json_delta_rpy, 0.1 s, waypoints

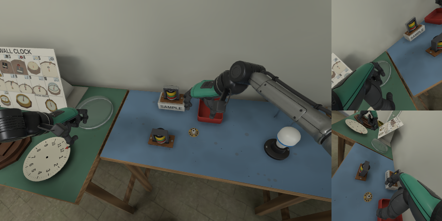R 488 -363 139, 0 -1 -100, 64 77 0, 71, tips 15 3 125, 24 90 126, 7 90 125, -10 40 66, -21 39 60. L 471 54 130, -1 0 -100, -96 29 1, 31, tips 16 -15 108, 16 -79 108, 6 -44 75, -10 -40 66, -21 -39 60. Base. Camera 137 -267 617, 61 3 -79, -8 -99 -10

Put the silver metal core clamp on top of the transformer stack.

{"right": {"position": {"x": -0.7, "y": -4.3, "z": -1.6}, "rotation": {"roll": 0.3, "pitch": 0.0, "yaw": 0.0}, "grip": 0.76, "thumb": {"thumb_x": 0.0, "thumb_y": -0.4, "thumb_z": 0.0}, "index": {"index_x": 0.0, "index_y": 0.1, "index_z": 0.0}, "middle": {"middle_x": 0.0, "middle_y": 0.1, "middle_z": 0.0}, "ring": {"ring_x": -0.2, "ring_y": 0.3, "ring_z": -0.7}, "little": {"little_x": 0.2, "little_y": 0.4, "little_z": -0.1}}, "left": {"position": {"x": -0.3, "y": -4.6, "z": 0.7}, "rotation": {"roll": 0.3, "pitch": 0.0, "yaw": 0.0}, "grip": 0.32, "thumb": {"thumb_x": -0.5, "thumb_y": 0.1, "thumb_z": 0.1}, "index": {"index_x": -0.6, "index_y": 0.1, "index_z": 0.7}, "middle": {"middle_x": 0.0, "middle_y": 0.0, "middle_z": -0.1}, "ring": {"ring_x": -0.3, "ring_y": -0.2, "ring_z": -0.8}, "little": {"little_x": 0.4, "little_y": 0.0, "little_z": 0.0}}, "base": {"forward": -7.0, "left": -50.1, "turn_left": 0.0}}
